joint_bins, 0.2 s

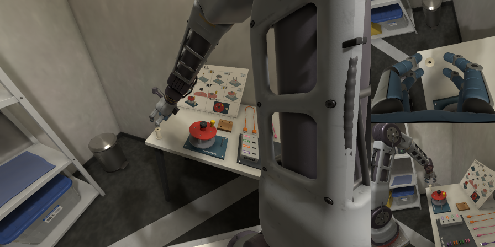R joints -13 21 116 48 24 13, 853 209 126, 33 39 -86, 76 -65 -1, 42, tips 18 -29 146, 18 29 147, -18 29 147, -18 -29 147. Torso joints 331. Base. Head -10 39. Camera 321 175 514, 77 -14 -63, -17 -98 0

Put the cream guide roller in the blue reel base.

115 139 111 64 134 208 85 128 128 128 128 128 128 128 128 128 128 128 128 128 128 128 128 128 128
